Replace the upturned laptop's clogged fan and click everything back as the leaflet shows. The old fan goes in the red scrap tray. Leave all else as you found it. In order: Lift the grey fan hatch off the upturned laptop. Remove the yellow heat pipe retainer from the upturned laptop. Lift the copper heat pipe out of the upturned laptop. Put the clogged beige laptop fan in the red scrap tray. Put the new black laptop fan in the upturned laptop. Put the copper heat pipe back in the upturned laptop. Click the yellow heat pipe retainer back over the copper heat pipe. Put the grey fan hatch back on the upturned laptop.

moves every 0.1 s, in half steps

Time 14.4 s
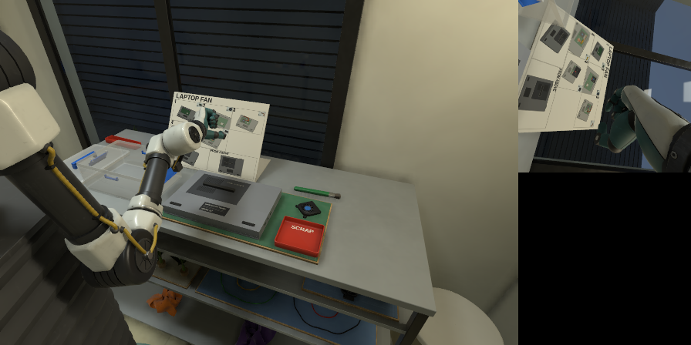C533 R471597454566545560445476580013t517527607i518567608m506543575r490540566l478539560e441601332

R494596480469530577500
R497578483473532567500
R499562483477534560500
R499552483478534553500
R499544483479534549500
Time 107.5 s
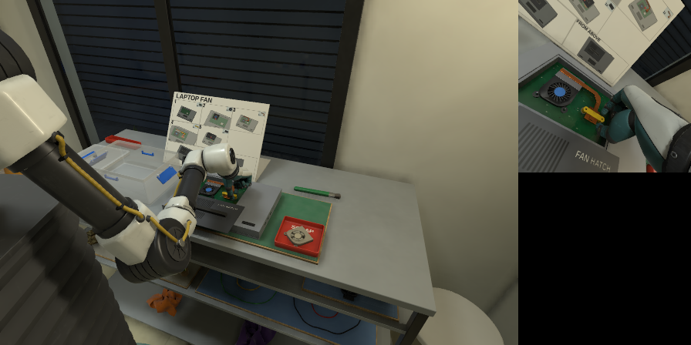C533 R482642433500600500535500594010t514529624i516565626m507544574r490540566l479539559e457595332

R500510500
Rt501501500
hold
Ri499499500
Rt500503500i500496499
Rt501507498i501491497m500500497r500500497l500500498
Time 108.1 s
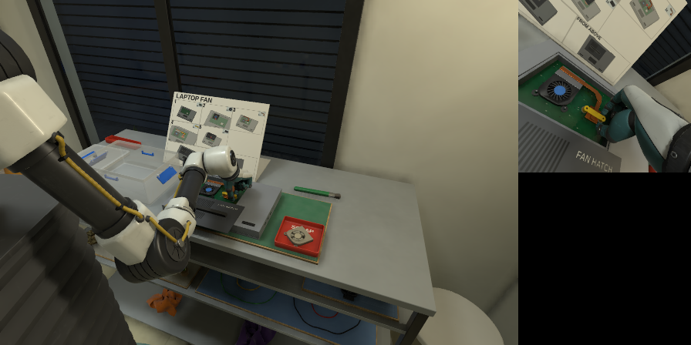C533 R483643433500600500535500594007t515531624i515563625m507544574r490540566l479539559e456596332

Rt501510497i502489496
R497496500t501509497i501491497m500500497r500500497l501500497
R497494500i501493498m500500497r500500497
R497490500m500500497r500500497l501500498
Rt501505499m500500497r500500497l500500498
